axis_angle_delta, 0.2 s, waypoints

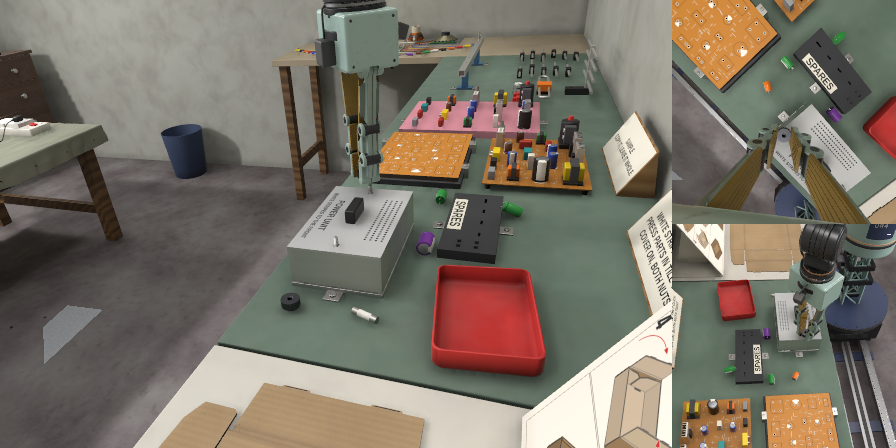R 718 -438 110, 0 0 -100, -78 -63 0, 24. Camera -7 -660 417, 82 32 -48, 32 -94 -9

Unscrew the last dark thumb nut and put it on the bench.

position: 2.6 2.4 -0.2; rotation: 0.00 0.00 1.00 16.0; gripper: 1.4
